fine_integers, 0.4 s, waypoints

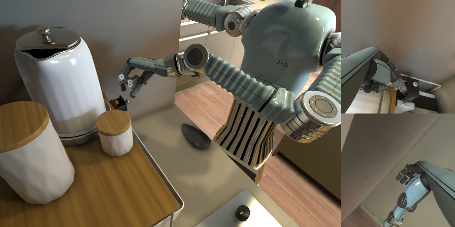R 372 -393 356, 0 0 -100, 100 0 0, 108, tips 16 23 126, 25 155 127, 7 155 127, -11 156 122, -28 156 103. L 552 -236 220, 53 -5 -85, -20 97 -17, 1, tips 18 -70 129, 17 -106 127, 7 -68 82, -9 -63 71, -21 -61 62. Camera 836 222 602, -54 -51 -67, -72 69 5
37247,-39271,35618,-22208,-22211,-6,10800,1608,2282,12634,2492,15526,12730,655,15508,12731,-1141,15580,12247,-2804,15588,10297,55199,-23570,21981,-3208,25707,-1549,71,1780,-7005,12854,1650,-10613,12724,677,-6840,8192,-915,-6295,7075,-2057,-6092,6239

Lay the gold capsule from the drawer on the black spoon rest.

37217,-39309,35621,-22205,-22210,0,10800,1608,2282,12634,2492,15526,12730,655,15507,12731,-1141,15580,12247,-2805,15589,10297,56652,-23855,22149,1972,24849,-676,0,1590,-7214,12656,1651,-10661,12722,663,-6886,8115,-964,-6278,7177,-1961,-6080,6236
